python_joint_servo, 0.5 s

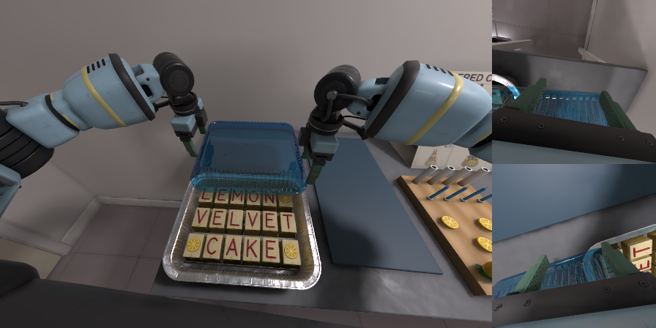R joints 126 29 -92 91 -82 93 -26, 531 -128 96, -8 0 -100, -100 3 8, 89. L joints 119 37 -81 88 83 -93 -41, 599 207 97, 11 -1 -99, 99 -2 11, 90. Torso joints 341. Base. Head 7 48. Camera 214 9 439, 66 8 -74, 12 -99 0
right.servo_j([2.207, 0.503, -1.597, 1.597, -1.425, 1.625, -0.450])
right.gripper.move(0.089)
left.servo_j([2.081, 0.639, -1.414, 1.530, 1.455, -1.624, -0.709])
left.gripper.move(0.090)
torso.move(0.341)
base.move(0.000, 0.000, 0.000)
head.move(0.116, 0.838)

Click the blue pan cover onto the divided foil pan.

right.servo_j([2.225, 0.622, -1.602, 1.941, -1.393, 1.587, -0.219])
left.servo_j([2.056, 0.780, -1.395, 1.888, 1.481, -1.654, -0.501])
head.move(0.113, 0.837)
